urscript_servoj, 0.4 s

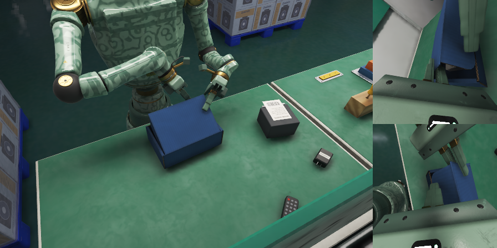R joints 74 20 -90 120 -162 83 -15, 390 66 928, 33 47 -82, 93 -1 37, 0. L joints 6 15 -8 120 78 -71 -85, 465 96 934, 54 -76 -36, -55 0 -84, 6. Torso joints 331. Base. Camera 1015 -239 1536, -62 29 -73, 43 90 -1
servoj([1.2876, 0.3445, -1.5700, 2.0995, -2.8307, 1.4478, -0.2692]) # right
rq_move(255) # right
servoj([0.1077, 0.2637, -0.1363, 2.0940, 1.3695, -1.2313, -1.4752]) # left
rq_move(241) # left
set_torso([0.331])
set_base([0.000, 0.000, 0.0000])

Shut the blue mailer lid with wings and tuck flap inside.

servoj([1.2479, 0.3536, -1.5771, 2.0281, -2.8134, 1.3627, -0.3120]) # right
servoj([0.0645, 0.2572, -0.1287, 2.0839, 1.3878, -1.1695, -1.6259]) # left
rq_move(255) # left
